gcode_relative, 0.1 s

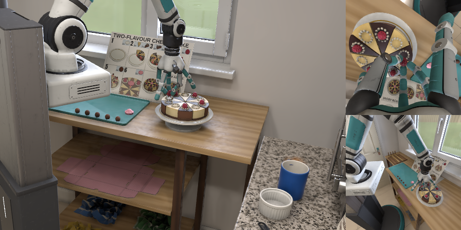R 514 41 154, 0 0 -100, -13 99 0, 16, tips 0 -15 147, 102 -33 138, 10 13 147, -10 13 147, -101 -33 138. Base. Camera -438 -1146 727, 58 71 -41, 79 -61 6

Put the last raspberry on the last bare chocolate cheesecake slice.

G91 G1 X-0.1 Y0.3 Z-4.9 A0.2 B-0.1 C0.3 S1.0
